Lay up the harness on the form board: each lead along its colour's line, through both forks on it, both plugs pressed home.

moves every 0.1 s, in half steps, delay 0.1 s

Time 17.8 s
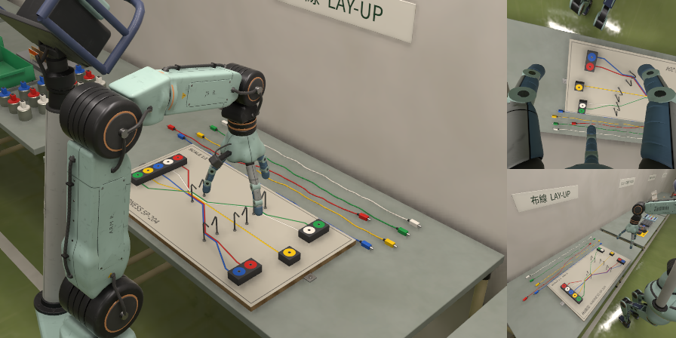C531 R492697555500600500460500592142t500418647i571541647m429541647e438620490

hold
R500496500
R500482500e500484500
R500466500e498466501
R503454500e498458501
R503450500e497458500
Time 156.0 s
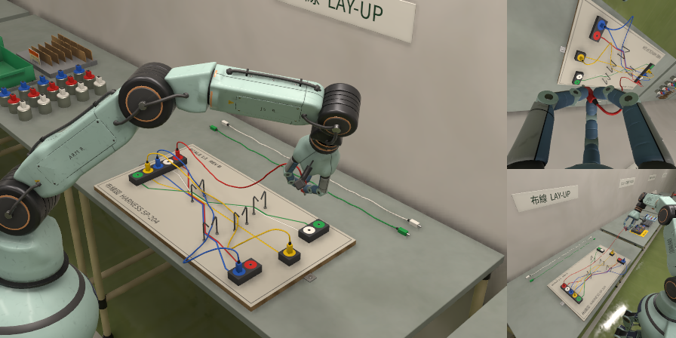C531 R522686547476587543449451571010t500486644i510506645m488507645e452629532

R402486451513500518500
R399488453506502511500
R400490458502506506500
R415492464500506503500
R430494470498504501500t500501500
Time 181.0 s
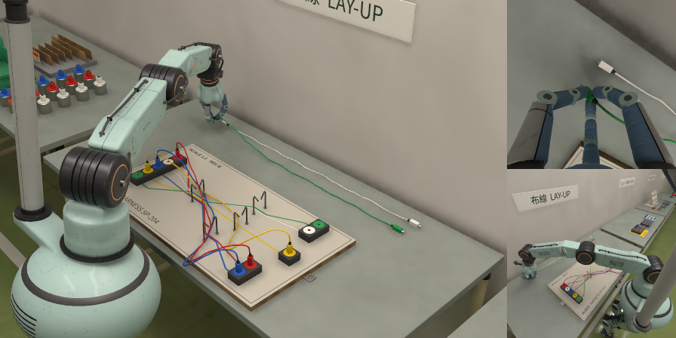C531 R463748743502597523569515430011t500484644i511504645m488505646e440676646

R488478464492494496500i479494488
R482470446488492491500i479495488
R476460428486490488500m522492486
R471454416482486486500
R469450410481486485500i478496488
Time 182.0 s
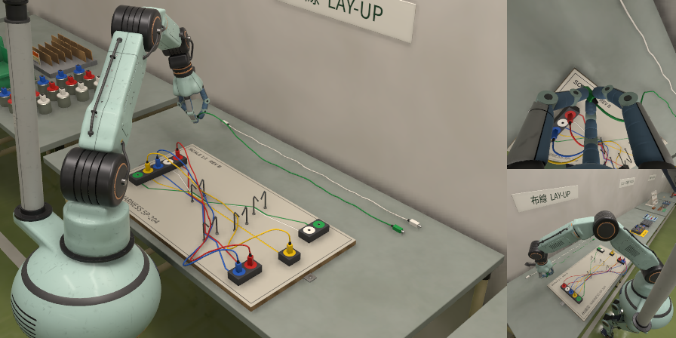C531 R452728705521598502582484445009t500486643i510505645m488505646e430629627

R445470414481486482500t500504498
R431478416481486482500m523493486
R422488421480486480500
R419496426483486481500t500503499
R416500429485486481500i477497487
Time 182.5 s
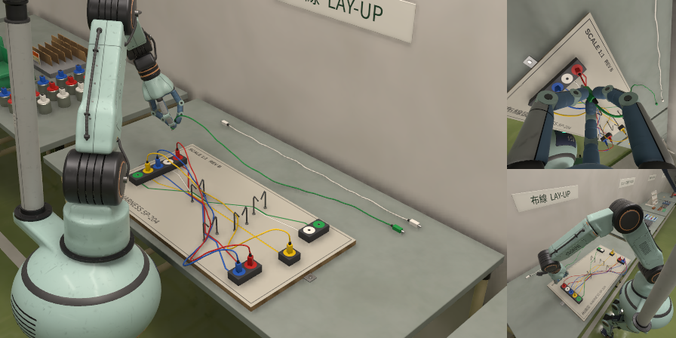C531 R437721681538592490583461461009t500487643i510505645m488506646e419616615

R416502429485488481500
R420510435484488482500m524494486
R431524442486490485500i478497488m523494486
R450544458490492490500t500503499
R472558476494496495500t500502499m524494486
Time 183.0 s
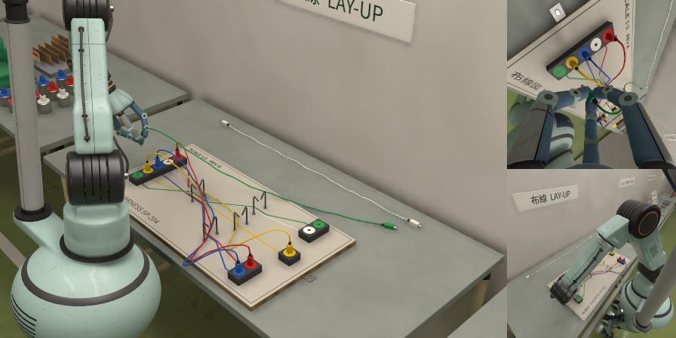C531 R416723662555582486579443477009t500486643i510505645m488506646e405614612

R488562491i477498487
R496558498
R500540500500500500500
R500524500
R500512500m524495485
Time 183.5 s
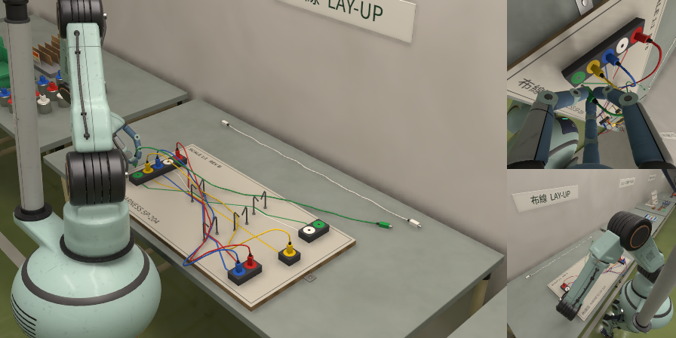C531 R412738659558580484577440480010t500486643i510505645m488506646e400621620

R500506500t500501500
hold
Rm525495485
hold
hold
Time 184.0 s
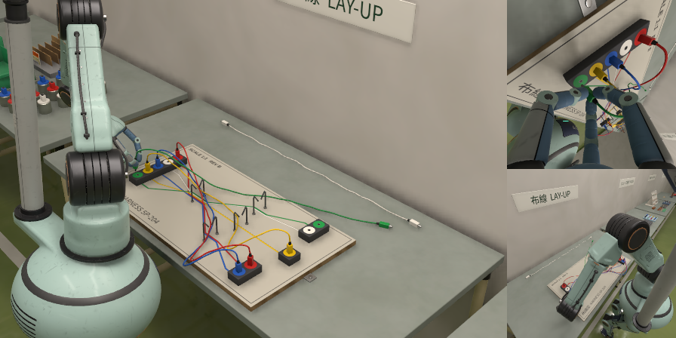C531 R412740659558580485577440480010t500486644i510505645m488506646e400622621

R500504500499500496500
R500506500500500490500
R498510501500498487500
R498512501499498486500i477497487
R500512497
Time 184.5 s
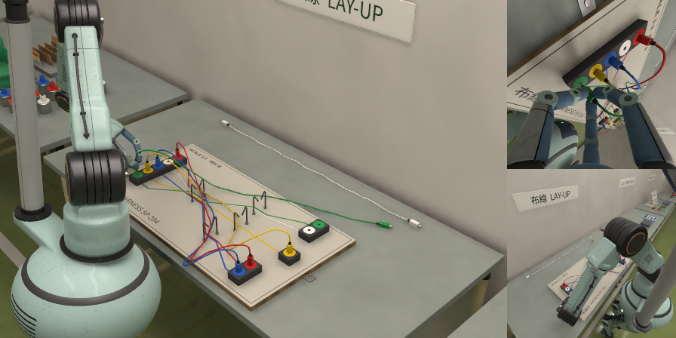C531 R412741659563576485574435480010t500486644i510505645m489506646e398624623

R504512495
R504512495
R500510500
R498508501
hold
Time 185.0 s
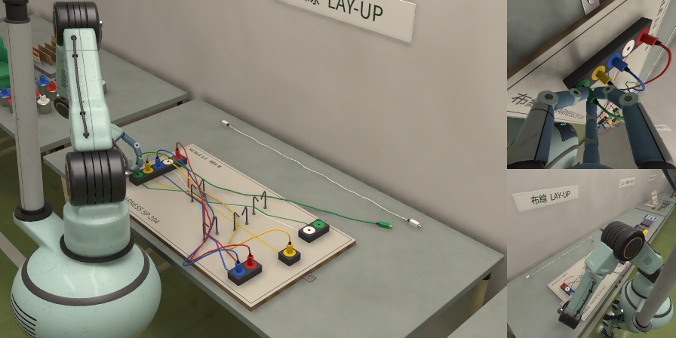C531 R413744659566574485571432481010t500487643i511506645m489507646e396627625

hold
R500510500t500499500
R500516500
R500518500
R500520500500500500500t500507496i481488488m519486487
R500516500m519486487
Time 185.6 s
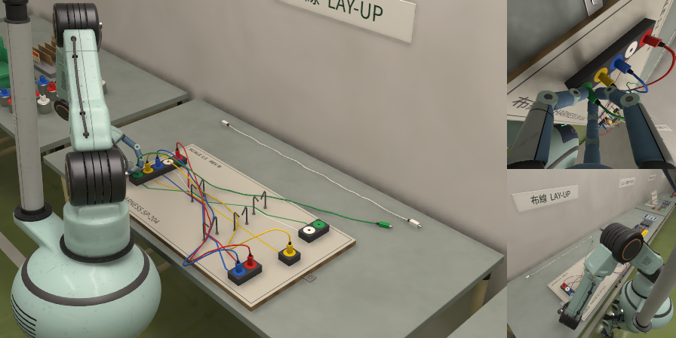C531 R413746659566574485571432481012t500486643i511508646m489509646e396628626

hold
Rt500503499m519491488
Ri480491488
Rm520491488
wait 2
R503504500m520492488
R503500500i479491487
R503498500
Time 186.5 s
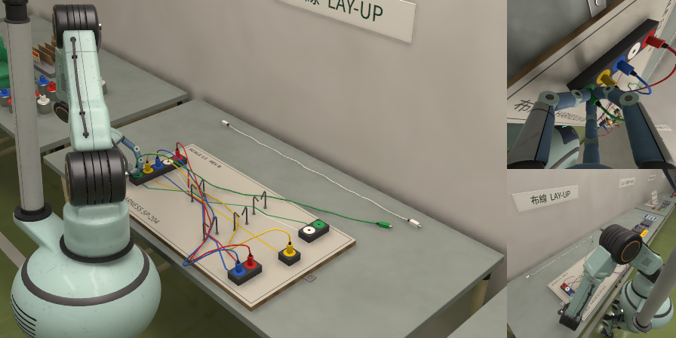C531 R413747659566573485571432481008t500490642i511505645m489506645e395629626

R503496500t500504498i479493487m520493488
Ri479493488
R500496500m521495489
hold
R500498500m521495488
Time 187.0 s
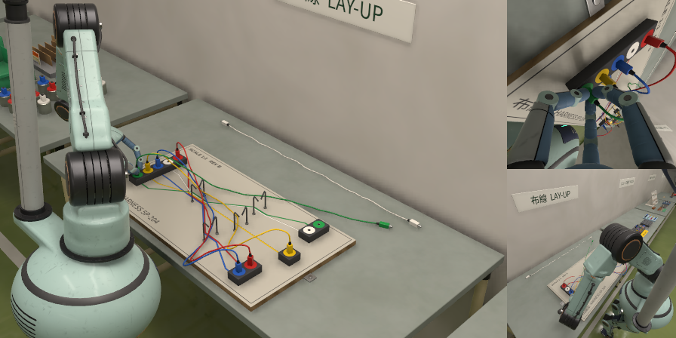C531 R413746659566574485571432481008t500488642i511504645m489505645e396628626

hold
Ri479494487
Rt500504499i484495491m516495492
Rt500501499i494499497m506499497
Rt500499500i501501500m499501500
Rt500497500i503502500m497502500
Rt500497500
hold
Ri502502500m498502500
Rt500499502i504504500m497503500
R500500500t500497503i504504501m497504501
R494492502t500496503
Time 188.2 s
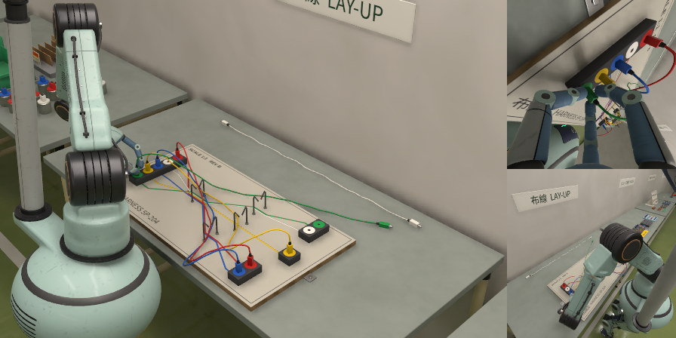C531 R413746659566574485571432481017t500484643i515507646m484507646e396628626

R485482504t500496502
R473464508i501501500m499501500
R466446511
R472422513494498502500i500501500
R486406515488494507500
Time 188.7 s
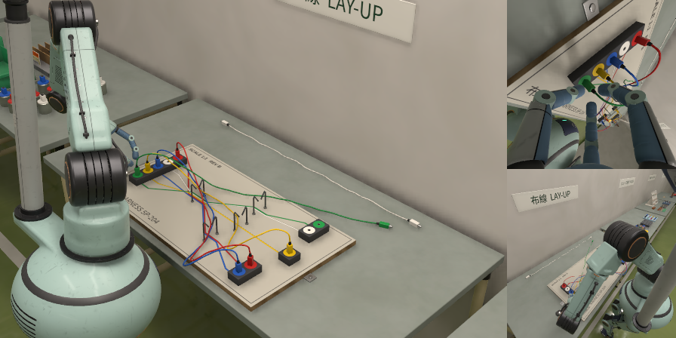C531 R407738660566574485571432481025t500480646i518510646m482510647e394625622

R522414519475484517500
R559436521462474526500
R585458526455466537500
R601476527453460543500
R609490525456452548500
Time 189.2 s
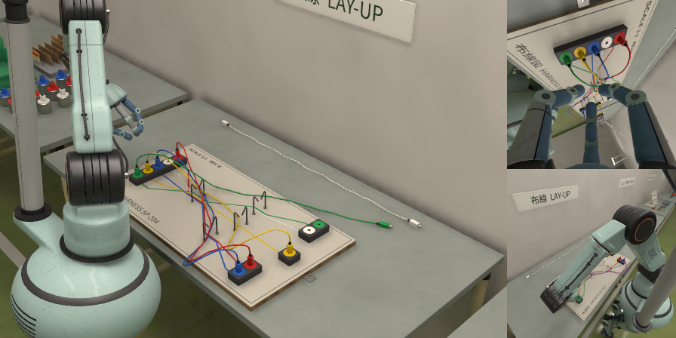C531 R416718665554580475584447512025t500480646i518510646m482510647e406617616

R617498522463448551500
R625500516470444550500
R631500511477440553500
R632500505486440548500
R634500498494440545500
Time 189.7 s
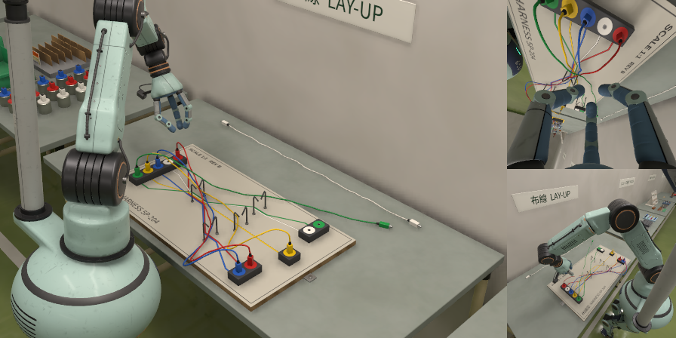C531 R444717670531589466580495559025t500480646i518510646m482510647e426618617

R633498490497440540500
R634498484504440535500
R631498478507442530500
R627500472510444523500
R628500463511442517500
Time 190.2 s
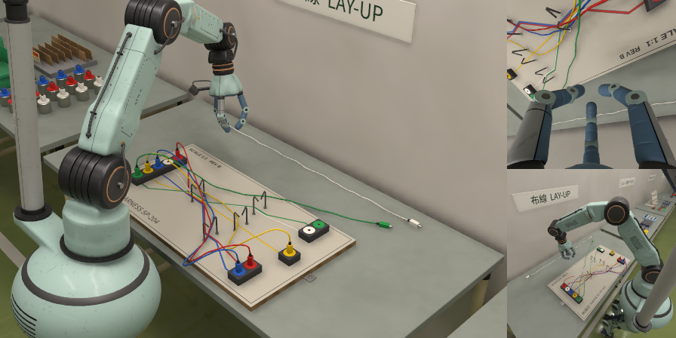C531 R484717669509597475527521594025t500480646i518510646m482510647e445621613

R629500458511444514500
R624500451513446510500
R619500445512446506500
R616498437511446502500
R612500435512450499500
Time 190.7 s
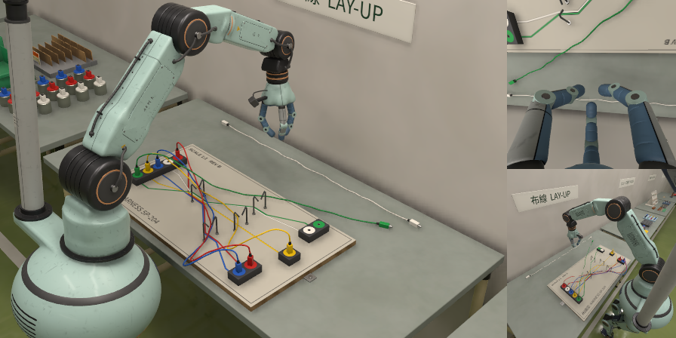C531 R518717657504599489474511596025t500480646i518510646m482510647e461624605

R611500428509450496500
R609500422510450493500
R601500418507452490500
R596502415505454486500
R589512412502456486500
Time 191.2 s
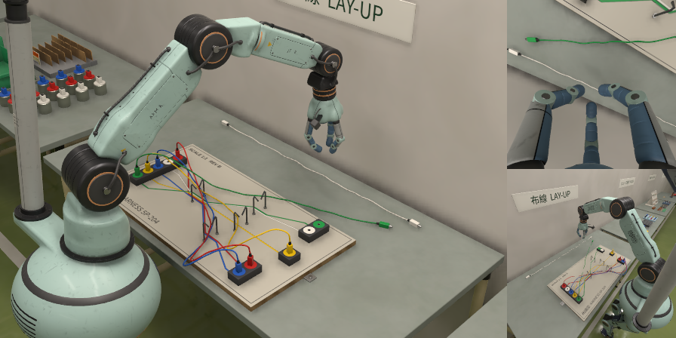C531 R549717638510600502434505575025t500480646i518510646m482510647e473627594

R587526409501456484500
R573548417499462486500
R558568428498470487500
R538576454498480491500
R519570478499490496500
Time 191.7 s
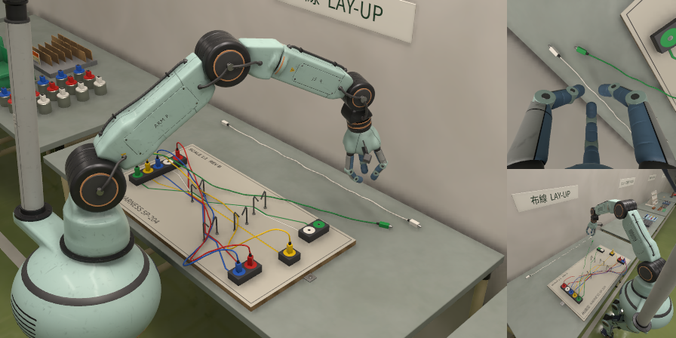C531 R571728616519598509412513546025t500480646i518510646m482510647e484634584

R506554491500496497500
R499532498
R498514501499500498500
hold
hold
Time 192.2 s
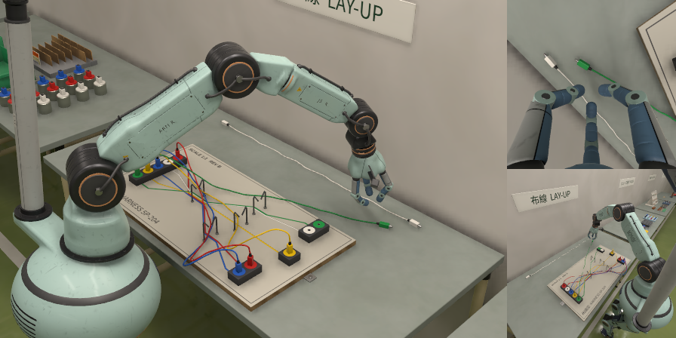C531 R574740613521597510410515541025t500480646i518510646m482510647e488639583

hold
B499498500
B499491500
B498484500
B498482500
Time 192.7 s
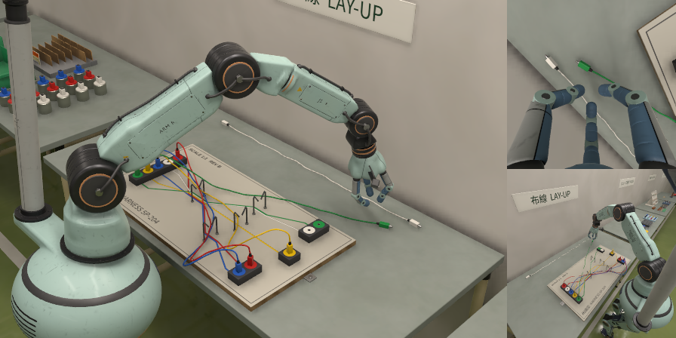C531 R575739611521597509410516541025t500480646i518510646m482510647e488639582

B499486500
hold
hold
hold
hold
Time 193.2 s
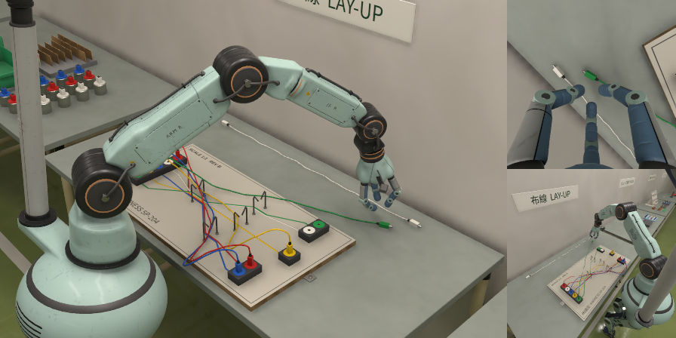C531 R578740607521597510410515541025t500480646i518510646m482510647e492639578

hold
hold
hold
R500506500
R500514500
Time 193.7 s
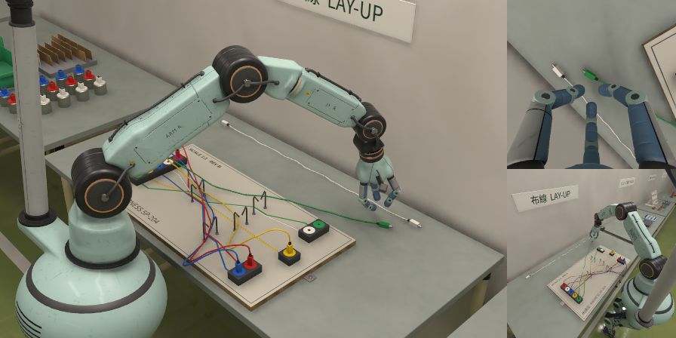C531 R578740607521597510410515541025t500480646i518510646m482510647e492639578

R500526500
R500530500
R500526500
R500516500
R500508500
